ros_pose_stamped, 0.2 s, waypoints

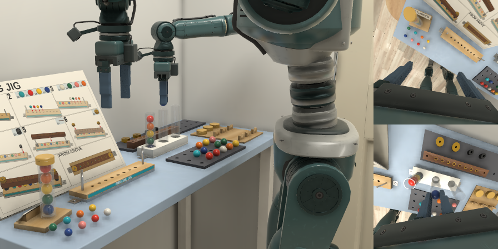R 413 -349 160, 0 0 -100, 14 -99 0, 20. L 399 122 250, 0 0 -100, 0 -100 0, 110. Base. Camera 48 1101 431, 19 -95 -23, -98 -20 0
right_pose: {position: {x: 0.4129, y: -0.3490, z: 0.1605}, orientation: {x: -0.998, y: -0.070, z: 0.002, w: 0.002}}
right_gripper: {position: 0.0203}
left_pose: {position: {x: 0.3987, y: 0.1220, z: 0.2497}, orientation: {x: -1.000, y: -0.001, z: 0.000, w: 0.000}}
left_gripper: {position: 0.1100}
base: {forward: 0.0000, left: 0.0000, turn_left: 0.000}

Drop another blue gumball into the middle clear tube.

right_pose: {position: {x: 0.4130, y: -0.3492, z: 0.1559}, orientation: {x: -0.998, y: -0.070, z: 0.001, w: 0.001}}
right_gripper: {position: 0.0173}
left_pose: {position: {x: 0.3986, y: 0.1220, z: 0.2498}, orientation: {x: -1.000, y: -0.001, z: 0.000, w: 0.000}}
base: {forward: -0.0002, left: -0.0001, turn_left: 0.000}
